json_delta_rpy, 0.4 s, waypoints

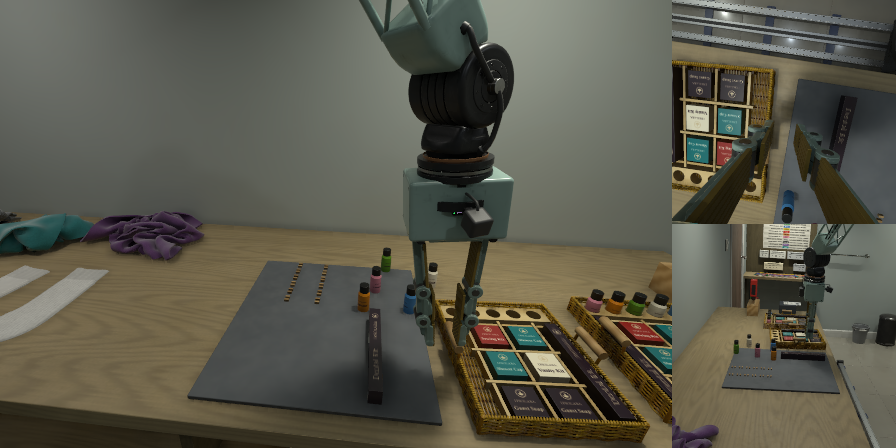R 432 -700 104, 0 -9 -100, -2 100 -9, 33. Base. Camera 7 -571 442, 92 9 -39, 10 -99 2

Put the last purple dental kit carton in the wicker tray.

{"arm": {"position": {"x": 0.3, "y": 98.5, "z": -26.5}, "rotation": {"roll": 5.4, "pitch": 0.3, "yaw": -1.2}}, "base": {"forward": 0.0, "left": 0.1, "turn_left": 0.0}}
